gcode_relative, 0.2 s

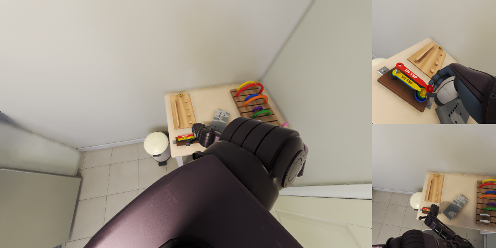R 277 -261 70, 3 3 -100, 86 -51 1, 12, tips 13 25 104, 20 53 105, 6 45 105, -8 35 51, -17 31 48. Base. Head -40 62. Camera 98 -45 704, 36 -31 -88, -65 -76 0

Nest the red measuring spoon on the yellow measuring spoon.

G91 G1 X1.5 Y-1.0 Z-3.7 A-0.7 B-2.4 C3.0 S0.0
